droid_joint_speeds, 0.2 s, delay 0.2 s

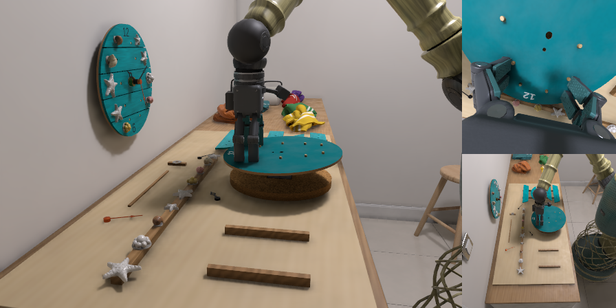R joints 143 13 31 108 -38 -53 59, 686 -69 97, -2 -4 -100, 23 97 -5, 99. Torso joints 472. Base. Camera 775 708 317, -6 -96 -28, -100 6 -1

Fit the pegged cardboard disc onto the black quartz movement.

[0.02, 0.10, -0.07, 0.07, -0.08, 0.03, -0.02, 0.16, -0.003, 0.000, 0.000, 0.00]
